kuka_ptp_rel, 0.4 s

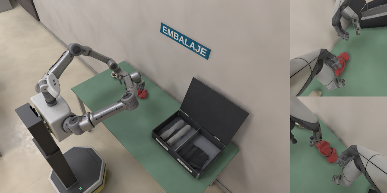R joints 101 48 -100 91 90 -53 51, 742 -121 211, -22 -3 -98, 94 25 -22, 39, tips 14 23 134, 25 79 135, 7 78 135, -11 79 132. L joints 116 37 -139 79 -22 19 164, 723 43 185, -10 0 -99, -83 55 9, 39, tips 14 -23 134, 25 -79 136, 7 -79 135, -11 -79 132. Torso joints 693. Base. Camera -152 -1105 1603, 47 47 -75, 72 -69 2

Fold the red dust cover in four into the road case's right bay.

R: PTP_REL {A1 0.03, A2 0.04, A3 -0.01, A4 0.09, A5 -0.04, A6 0.00, A7 0.07}
L: PTP_REL {A1 -15.00, A2 0.86, A3 18.30, A4 -2.29, A5 -5.37, A6 -13.99, A7 -17.22}
